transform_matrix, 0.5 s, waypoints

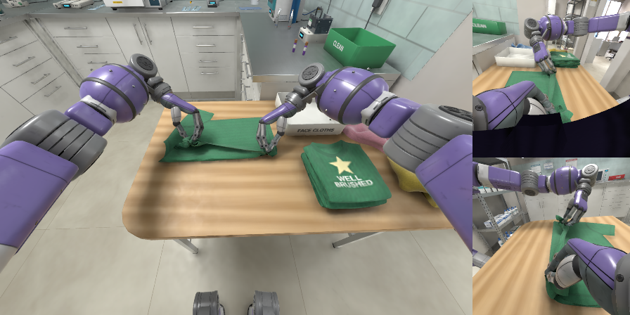R 515 -107 840, -62 4 -78, 14 99 -6, 0, tips 15 49 121, 22 55 125, 4 58 126, -12 51 122. L 544 147 855, -62 -8 -78, -20 98 6, 3, tips 16 -41 122, 21 -59 125, 4 -60 125, -12 -55 122. Base. Head 0 52. Camera 188 0 1206, 62 0 -78, 0 -100 0
right matrix: -0.773 0.136 -0.620 0.515 0.144 0.989 0.037 -0.107 0.618 -0.061 -0.784 0.840; gripper: 0.000; thumb: 0.015 0.049 0.121; index: 0.022 0.055 0.125; middle: 0.004 0.058 0.126; ring: -0.012 0.051 0.122
left matrix: -0.761 -0.203 -0.616 0.544 -0.198 0.977 -0.077 0.147 0.618 0.063 -0.784 0.855; gripper: 0.003; thumb: 0.016 -0.041 0.122; index: 0.021 -0.059 0.125; middle: 0.004 -0.060 0.125; ring: -0.012 -0.055 0.122
base: 0.000 0.000 0.000
head: -0.002 0.902

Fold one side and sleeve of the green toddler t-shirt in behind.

right matrix: -0.658 0.356 -0.663 0.515 0.365 0.921 0.132 -0.107 0.658 -0.155 -0.737 0.842; thumb: 0.017 0.052 0.119; index: 0.020 0.047 0.122; middle: 0.005 0.051 0.123
left matrix: -0.630 -0.419 -0.654 0.542 -0.412 0.894 -0.176 0.147 0.658 0.159 -0.736 0.856; gripper: 0.000; thumb: 0.016 -0.049 0.119; index: 0.021 -0.052 0.123; middle: 0.004 -0.056 0.124
